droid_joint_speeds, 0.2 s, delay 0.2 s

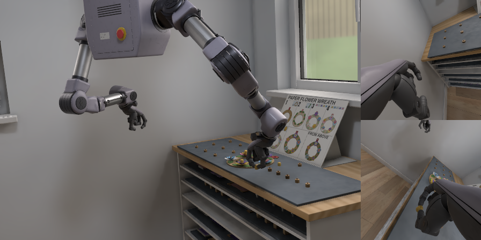R joints -39 50 102 87 -41 -77, 207 -413 58, 0 0 -100, 51 86 0, 2, tips 14 33 108, 22 56 110, 5 45 63, -12 43 55, -28 40 51. L joints -31 1 125 -5 -57 11, 305 290 149, 0 0 -100, -99 -14 0, 23, tips 15 -20 108, 23 -73 109, 5 -43 74, -11 -40 66, -27 -37 59. Torso joints 654. Base. Camera -1202 -1167 519, 78 61 -16, 61 -79 -7

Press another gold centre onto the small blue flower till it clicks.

[0.52, -0.73, 0.06, -0.83, -0.63, 0.33, 1.00, 0.000, 0.000, 0.000, 0.000, 0.000, 0.000, 0.000, 0.000, 0.000, 0.000, 0.000, 0.000, 0.000, 0.000, 0.000, 0.00, -0.01, 0.00, 0.00, 0.00, 0.00, 0.76, 0.000, 0.000, 0.000, 0.000, 0.000, 0.000, 0.000, 0.000, 0.000, 0.000, 0.000, 0.000, 0.000, 0.000, 0.000, 0.000, 0.000, 0.000, 0.00]
